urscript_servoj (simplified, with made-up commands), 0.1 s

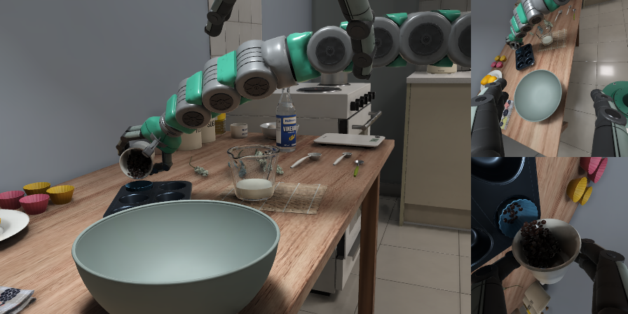R joints 14 27 -10 6 -38 11 22, 1043 -295 854, 76 -28 -59, 65 30 70, 62, tips 0 -43 145, 12 37 146, -12 36 146. L joints 0 3 23 24 0 21 -18, 584 176 1106, 31 -67 -68, -94 -8 -35, 126, tips 0 75 145, 12 -74 147, -12 -74 147. Camera 495 621 1098, 31 -92 -23, -95 -31 -3
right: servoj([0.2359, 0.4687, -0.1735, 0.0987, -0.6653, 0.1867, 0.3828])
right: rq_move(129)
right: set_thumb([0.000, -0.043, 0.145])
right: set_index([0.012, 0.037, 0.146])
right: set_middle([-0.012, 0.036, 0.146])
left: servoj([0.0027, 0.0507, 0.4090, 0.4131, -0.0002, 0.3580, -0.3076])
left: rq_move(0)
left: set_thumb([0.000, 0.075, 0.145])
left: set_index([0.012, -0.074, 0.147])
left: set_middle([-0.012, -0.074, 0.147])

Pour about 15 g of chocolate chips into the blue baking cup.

right: servoj([0.2362, 0.4735, -0.1622, 0.0915, -0.6375, 0.1885, 0.3364])
right: rq_move(160)
right: set_thumb([0.000, -0.024, 0.142])
right: set_index([0.012, 0.023, 0.144])
right: set_middle([-0.012, 0.021, 0.144])
